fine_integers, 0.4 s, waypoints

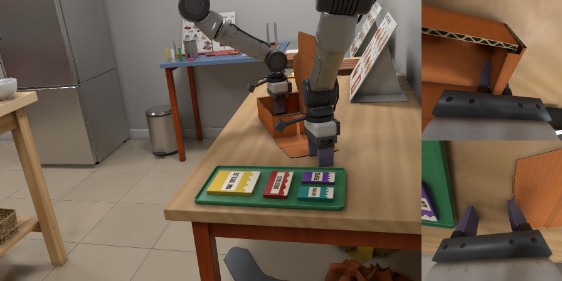R -70 -238 12, 0 0 -100, 26 97 0, 59. L 40 167 24, 0 0 -100, 27 96 0, 9. Base. Camera -660 -1096 469, 30 89 -35, 92 -36 -12
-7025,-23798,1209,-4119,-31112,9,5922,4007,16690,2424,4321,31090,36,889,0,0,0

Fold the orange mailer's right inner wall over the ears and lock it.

-6576,-22745,3444,-4119,-31112,-7,6004,4062,16783,1524,4314,31077,68,0,2,10,0
